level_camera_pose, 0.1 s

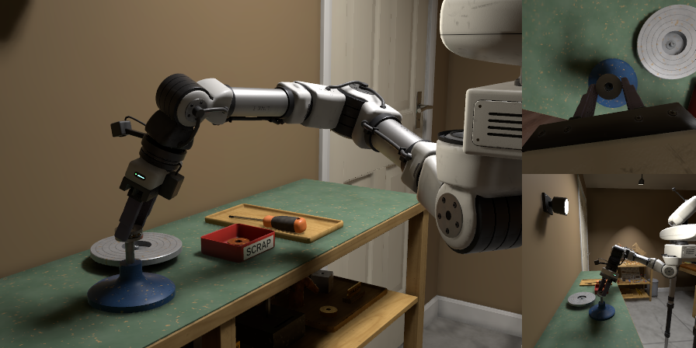R -208 288 968, -42 90 10, 24 0 97, 43. Base. Camera 405, 0 21 98, 100 1 0
R448572492458590510524500597043 B500500500

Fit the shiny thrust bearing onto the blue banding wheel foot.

R448573492458590510524500597035
